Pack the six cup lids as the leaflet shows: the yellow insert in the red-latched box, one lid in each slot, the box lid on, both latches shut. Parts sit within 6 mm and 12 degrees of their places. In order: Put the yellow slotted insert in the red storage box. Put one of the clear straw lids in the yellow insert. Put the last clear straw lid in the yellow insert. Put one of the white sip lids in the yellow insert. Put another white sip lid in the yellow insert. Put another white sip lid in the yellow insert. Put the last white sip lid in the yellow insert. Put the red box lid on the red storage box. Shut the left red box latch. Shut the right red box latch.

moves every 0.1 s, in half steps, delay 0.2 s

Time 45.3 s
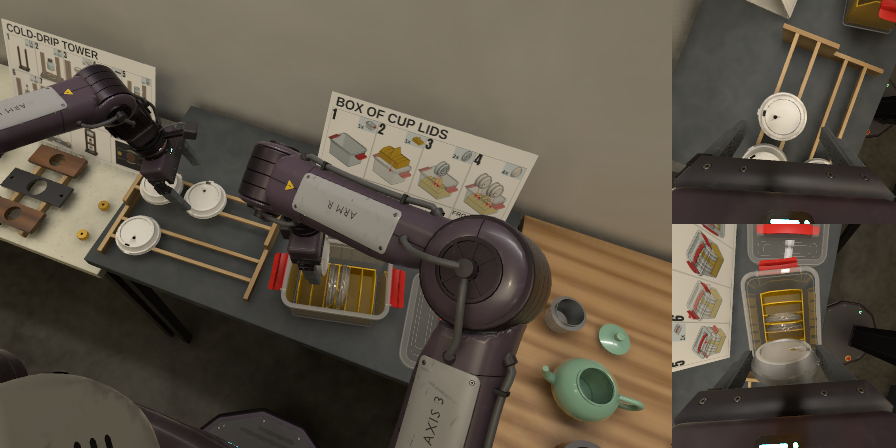C561 R503687333517598498487500401090e537588283 L434708382531595498496500400105e372614324

R503518496 L501502497500498500500
R503540496499500498500 L503506498500494500500
R503558498498500497500 L505512497502490499500
R502568499499500494500 L508516498502486499500
R500566496 L508522498500484500500
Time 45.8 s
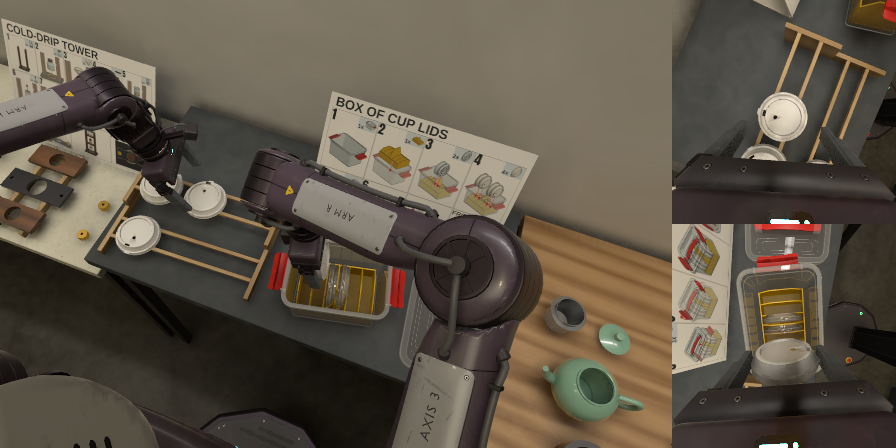C561 R503697333519598497487499401090e536593286 L434710382531595501501500400105e372615324

R501558497501498502500 L510526497500484500500
R503548496503498514500 L510528497500484500500
R501538497505500529500 L510526497500486500500
R501530497504502532500e566524484 L510524497502490499500
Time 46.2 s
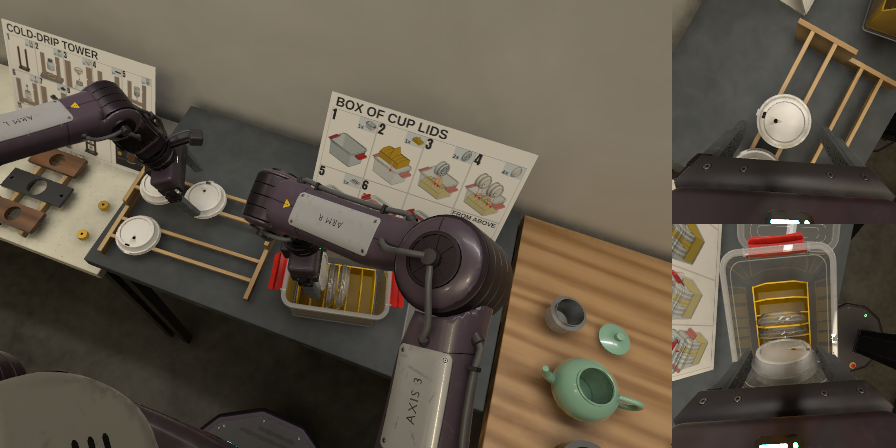C561 R503710333513599498488500401089e537601289 L436716382531595504514500401105e372618325

R503528496504500528500e551522485 L510522497502494499500
R501530497e525524495 L505520497
R501530497501500502500e497522506 L503516501500498500500
R499524498 L502512499
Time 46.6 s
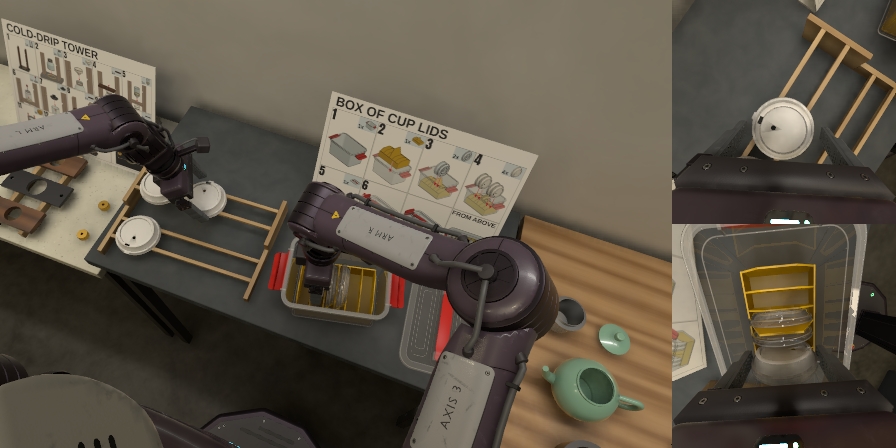C561 R503717333498600500488500401089e548606286 L438721382531595506518500402105e373620325

R499518498501500497500 L503508498
R501516497 L505504497
R502514495499500498508 L505502497500500500497
R503508496 L503500496500500500496
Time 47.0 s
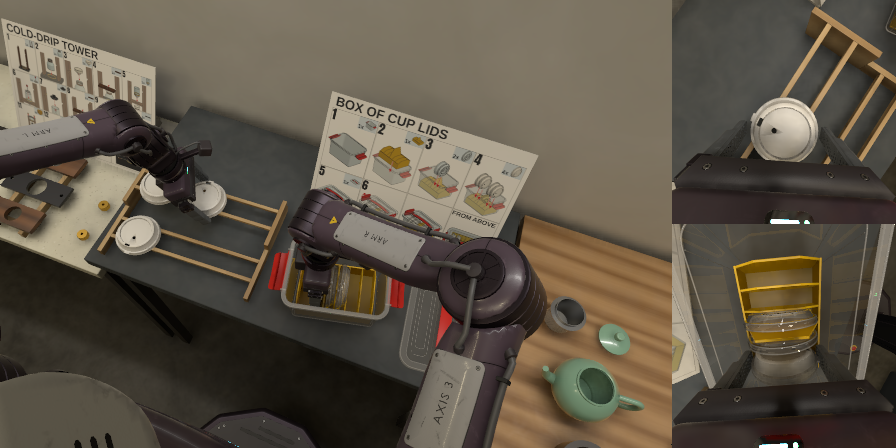C561 R503721333499600500488500401089e546609287 L438724383531595506518500402105e374622326

hold
L499498498500500500497
hold
L501498497500500500497
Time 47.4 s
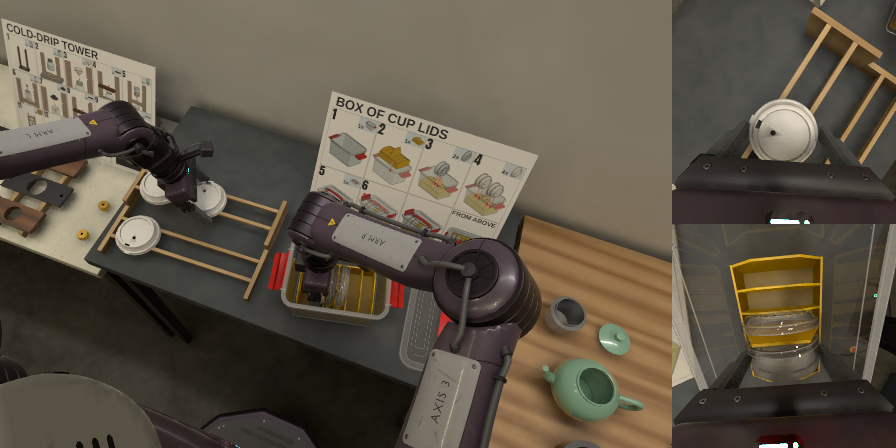C561 R503722333500600499488499401097e545610288 L438724383531595505518500402099e375622326

hold
R501498497 L501498497501500502497
hold
hold
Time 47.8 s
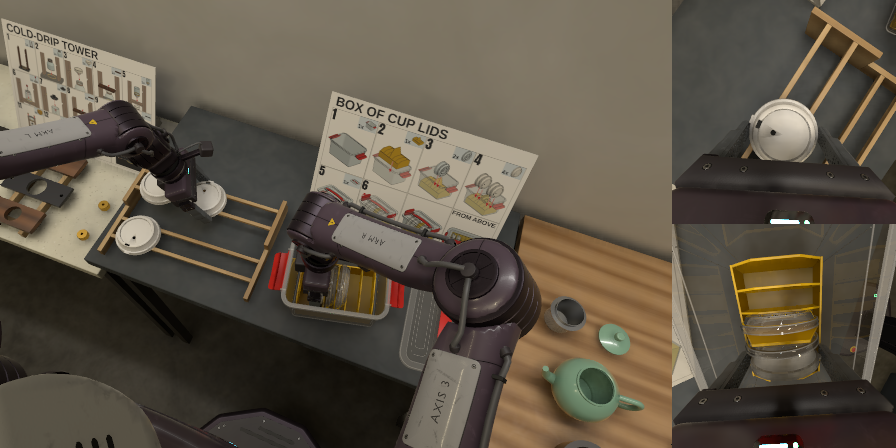C561 R503722333500600499488499401097e545610288 L438724383531595506518500402095e375622326

R501496497 L501496497
R501486497 L501490497
R501470497 L501480497500500500497
R501442497503496501500 L503464494499498498500
R499418498504488503500 L507448492497494495500
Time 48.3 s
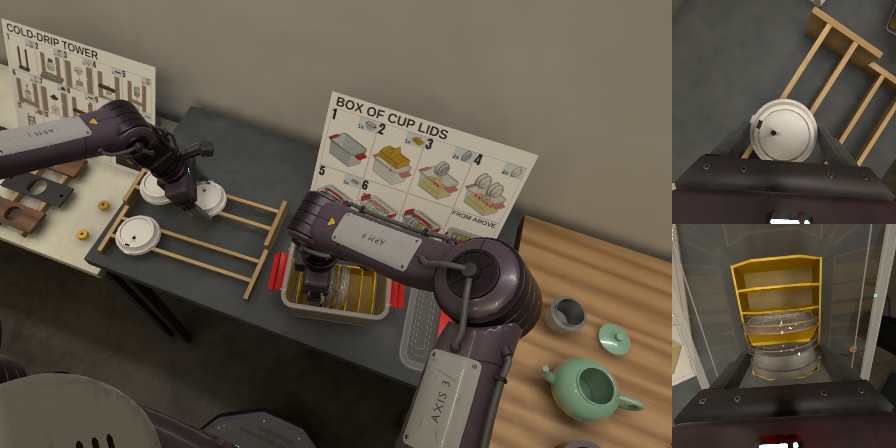C561 R503720333500600499488499401097e546608287 L438723383531595506518500402093e374621326

R497410499509466509500e520438470 L516432487493488492500
R492416502517442514500 L522422483491482491500
R491434505525424516500 L532420475487476489500
R491450508532412516506 L540422469482472487500
